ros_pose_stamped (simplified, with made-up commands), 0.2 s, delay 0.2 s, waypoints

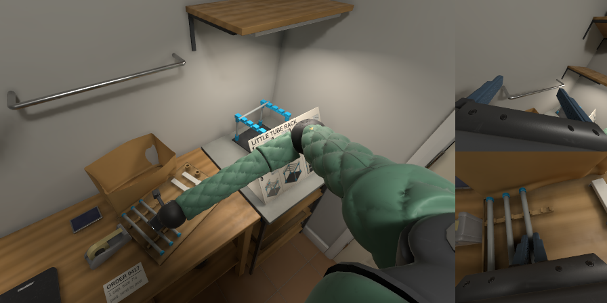R 620 74 27, 53 31 -79, 51 -86 0, 11. L 620 333 679, 91 -40 -7, -39 -92 6, 110. Base. Head -22 45. Camera 137 -26 810, 65 -27 -71, -37 -93 1
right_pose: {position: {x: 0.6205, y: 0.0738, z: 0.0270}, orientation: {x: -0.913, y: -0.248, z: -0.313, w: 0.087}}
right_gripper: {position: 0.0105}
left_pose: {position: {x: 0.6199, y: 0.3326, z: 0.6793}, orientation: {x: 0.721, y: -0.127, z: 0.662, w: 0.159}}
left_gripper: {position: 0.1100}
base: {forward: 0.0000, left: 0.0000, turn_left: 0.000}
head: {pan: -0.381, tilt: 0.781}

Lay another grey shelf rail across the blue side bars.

right_pose: {position: {x: 0.6156, y: 0.0706, z: 0.0366}, orientation: {x: -0.912, y: -0.250, z: -0.314, w: 0.083}}
right_gripper: {position: 0.0000}
left_pose: {position: {x: 0.6198, y: 0.3326, z: 0.6795}, orientation: {x: 0.721, y: -0.127, z: 0.663, w: 0.159}}
base: {forward: 0.0003, left: -0.0004, turn_left: 0.000}
head: {pan: -0.379, tilt: 0.780}
